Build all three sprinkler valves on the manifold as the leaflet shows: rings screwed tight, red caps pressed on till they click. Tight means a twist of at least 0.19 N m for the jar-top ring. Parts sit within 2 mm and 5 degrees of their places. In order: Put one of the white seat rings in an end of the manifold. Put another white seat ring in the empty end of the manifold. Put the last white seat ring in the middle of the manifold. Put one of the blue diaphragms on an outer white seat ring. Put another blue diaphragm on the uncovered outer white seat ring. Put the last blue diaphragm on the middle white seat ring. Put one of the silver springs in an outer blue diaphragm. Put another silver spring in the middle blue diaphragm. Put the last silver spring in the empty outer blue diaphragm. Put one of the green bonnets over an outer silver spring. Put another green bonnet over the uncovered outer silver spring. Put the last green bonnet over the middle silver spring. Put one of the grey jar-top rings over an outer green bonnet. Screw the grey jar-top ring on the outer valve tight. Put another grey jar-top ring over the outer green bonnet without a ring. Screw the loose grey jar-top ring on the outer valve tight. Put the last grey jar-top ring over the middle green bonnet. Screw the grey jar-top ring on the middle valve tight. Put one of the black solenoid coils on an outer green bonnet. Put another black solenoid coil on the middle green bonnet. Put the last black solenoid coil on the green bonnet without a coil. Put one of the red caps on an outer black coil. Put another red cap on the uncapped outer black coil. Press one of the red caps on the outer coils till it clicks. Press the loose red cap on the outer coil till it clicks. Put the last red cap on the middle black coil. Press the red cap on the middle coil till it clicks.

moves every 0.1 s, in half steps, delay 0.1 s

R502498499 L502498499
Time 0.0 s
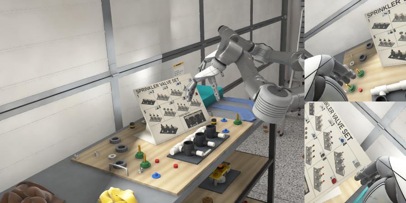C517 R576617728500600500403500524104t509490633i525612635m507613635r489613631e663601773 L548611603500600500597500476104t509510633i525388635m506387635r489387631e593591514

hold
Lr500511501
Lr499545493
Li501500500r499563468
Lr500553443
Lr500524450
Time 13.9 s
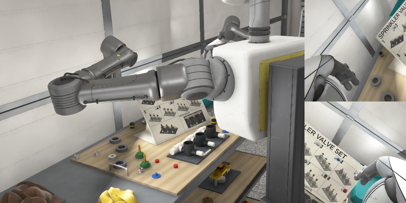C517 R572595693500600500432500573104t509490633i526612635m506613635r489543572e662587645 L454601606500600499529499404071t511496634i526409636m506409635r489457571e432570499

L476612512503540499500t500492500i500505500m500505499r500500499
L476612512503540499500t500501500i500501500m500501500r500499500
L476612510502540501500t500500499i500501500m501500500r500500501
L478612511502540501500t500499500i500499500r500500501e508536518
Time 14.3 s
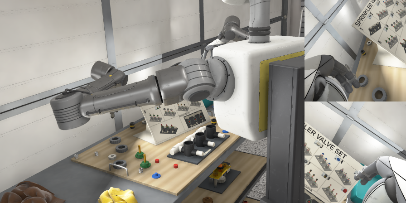C517 R573595693500600500432500573104t509490633i526612635m506613635r489543572e663587644 L449624608500600499501499400056t512486634i526414636m506414635r489457571e433580496

L478612511503538499500
L478610511503536499500
L478610511500534500500
L482598508500528500500
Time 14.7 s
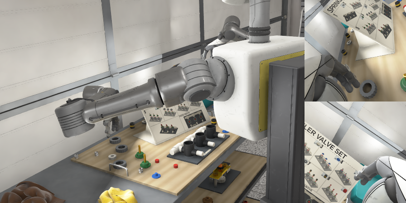C517 R572595693500600500432500573104t509490633i526612635m506613635r489543572e663587644 L444648611500600500473500404056t513486634i526413636m507413635r489457572e435588500

L487580507502522501500
L492556502502514501500
L496534500501510503500
L498514499
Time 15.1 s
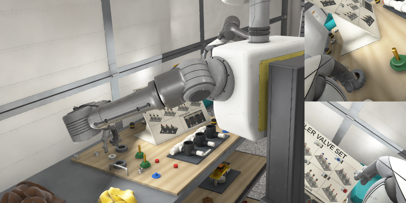C517 R572595693500600500432500573104t509490633i526612635m506613635r489543572e663586644 L441666613501600500457500410056t513486634i526413636m507413635r489457572e439595506

hold
L501498498
hold
hold
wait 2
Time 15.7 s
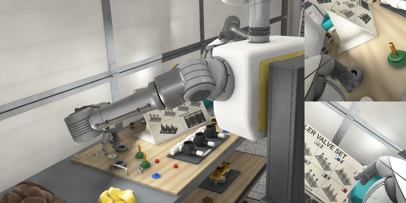C517 R572595693500600500432500573104t509490633i526612635m506613635r489543572e663586644 L440668613500600500455500411056t513486634i526413636m507413635r489457572e439596507

L502496496
hold
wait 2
L502512501t501497500i500504500m499503500
L504526502501500498500t501495500i500505500m499505500
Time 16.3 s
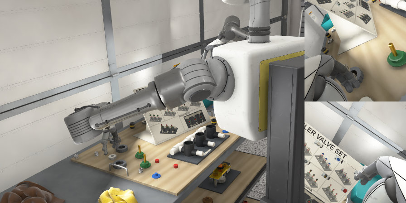C517 R572595693500600500432500573104t509490633i526612635m506613635r489543572e663586644 L440668613500600500455500411056t513486634i526413636m507413635r489457572e439596507

L504532502
L503530499t501491499i500504499m500504499r500500499
L501522498t500499500i500501500m500501500
L501514498t500496500i500503500m500503500
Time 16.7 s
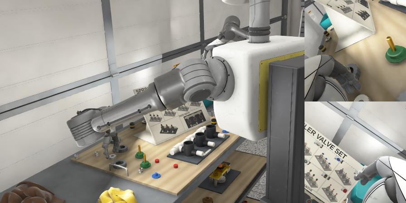C517 R572595693500600500432500573104t509490633i526612635m506613635r489543572e663586644 L441674614501600500455500411045t514480634i526419635m506418635r489457572e441600509

L501508498t499503501i500499501m500500501
L504508497t500502500i500499500
L503504499r500500501
L501502498
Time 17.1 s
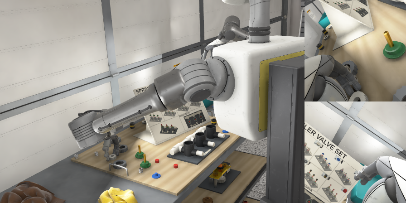C517 R572595693500600500432500573104t509490633i526612635m506613635r489543572e663586644 L441677613501600500455500411043t514479634i526420636m506419635r489457571e441601509

Lt500501500
Lm500499500
Lt500499500i500502500m500501500
L501498498t501496500i500505500m500505500
L501494498
Lt501496500i500505500m500505500
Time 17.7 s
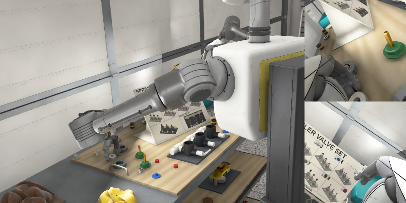C517 R573595693500600500432500573104t509490633i526612635m506613635r489543572e663587644 L441677614500600500455500411043t514479634i526421635m506420635r489457572e441601509

L501494498t501497500i500505500m500505500
Lt500497500i500505500m500505500
Lt500497500i500505500m500505500
Lt500499500i500501500m500501500
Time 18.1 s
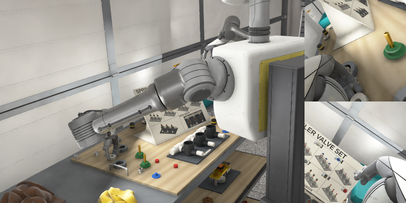C517 R572595693500600500432500573104t509490633i526612635m506613635r489543572e663586644 L441676614500600500455500411033t514476634i526427635m506427636r489457572e441601509

Lt500494499i499502499m500502499r500500498
Lt501489498i499503499m500503498r500500497
Lt501488498i499505499m500505498r500500497
Lt501488498i499506499m500506498r500500497
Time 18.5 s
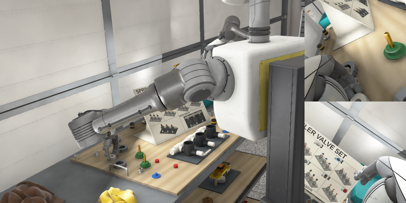C517 R572595693500600500432500573104t509490633i526612635m506613635r489543572e663586644 L441676614500600500455500411031t514475634i525427635m506427635r489457570e441601509

L501496498t501489498r500500497
L501484498t501489497r500500497
L504470497500502500500t501489497r500500497
L508458498500506500500t500489497r500499497
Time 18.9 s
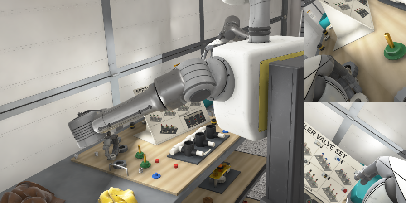C517 R572595693500600500432500573104t509490633i526612635m506613635r489543572e663586644 L441676614501600500455500411030t515474634i525428636m506428635r489457567e441601509

L517454498500508500500t500489498r500499497
L529452497500510500500t500489498r500499497e490474502
L543452496498510499500t500489498
L556454498498512499500t500489498r500499498
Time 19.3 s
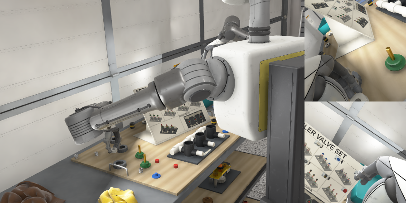C517 R572595693500600500432500573104t509490633i526612635m506613635r489543572e663587644 L444666614500600501450501413030t515474634i525428636m506428635r489455562e439596508

L566458499500514500500t500489498
L576462498500518500500t500489498r500498499
L585466498500518500500t500489498
L597470497501520498500t500488498
